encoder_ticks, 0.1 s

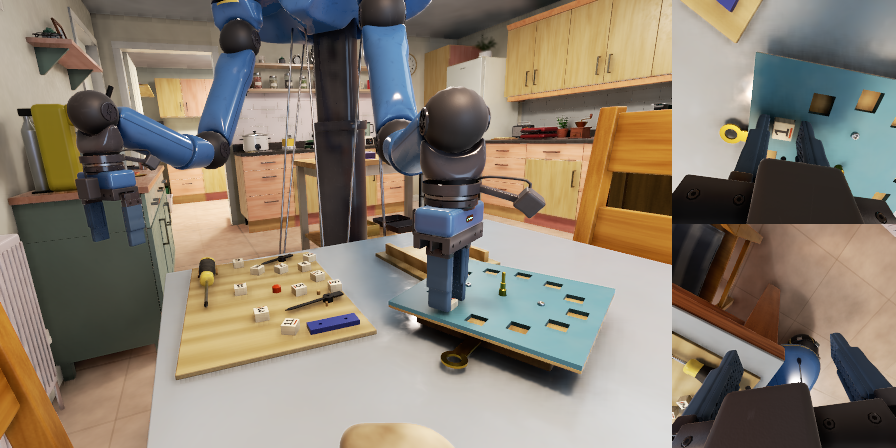R joints -8 28 83 0 -111 7, 590 -148 103, 0 0 -100, 0 -100 0, 94. L joints 26 28 74 0 -103 -135, 548 447 56, 0 -1 -100, -95 32 0, 31. Torso joints 655. Base. Camera 1005 506 267, -88 -42 -24, -42 91 -5
1962,2370,2989,2047,786,2133,94,2349,2371,2890,2051,880,511,31,655,0,0,2048

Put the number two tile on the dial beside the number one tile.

1963,2370,2989,2047,786,2132,94,2336,2359,2951,2052,834,537,28,655,0,0,2048
